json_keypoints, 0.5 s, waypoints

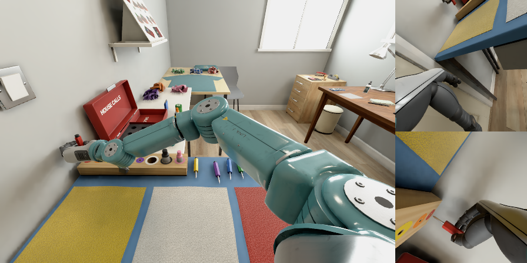R 766 -157 969, 94 -28 -17, 29 96 2, 14, tips 15 30 125, 21 57 126, 4 59 125. L 332 106 794, -3 0 -100, -100 0 3, 96, tips 15 12 123, 21 -106 124, 4 -106 125. Base. Head -50 32. Camera 155 -69 1312, 55 -65 -53, -77 -64 0
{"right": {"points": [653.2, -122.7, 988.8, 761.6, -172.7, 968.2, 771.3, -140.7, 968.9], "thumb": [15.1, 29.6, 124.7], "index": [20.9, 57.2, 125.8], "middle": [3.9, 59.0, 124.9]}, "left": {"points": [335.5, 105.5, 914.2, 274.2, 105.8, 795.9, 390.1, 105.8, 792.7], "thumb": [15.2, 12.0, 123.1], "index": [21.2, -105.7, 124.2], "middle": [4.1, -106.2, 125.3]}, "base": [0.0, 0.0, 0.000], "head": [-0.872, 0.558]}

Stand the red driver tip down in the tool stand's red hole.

{"right": {"points": [653.0, -122.9, 980.9, 763.3, -166.6, 960.4, 769.2, -147.4, 960.9], "thumb": [16.6, 45.8, 119.9], "index": [20.2, 46.7, 121.8], "middle": [4.1, 55.0, 123.3]}, "base": [0.1, 0.0, 0.000], "head": [-0.869, 0.560]}
